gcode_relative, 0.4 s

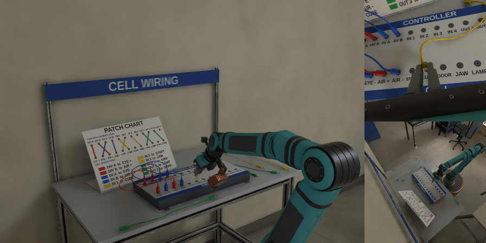R 472 -39 96, 64 4 -77, 6 -100 0, 11. Camera -681 878 694, 79 -57 -24, -59 -81 -2

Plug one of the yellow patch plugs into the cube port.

G91 G1 X0.7 Y0.0 Z-12.8 A0.0 B0.0 C0.0 S0.0
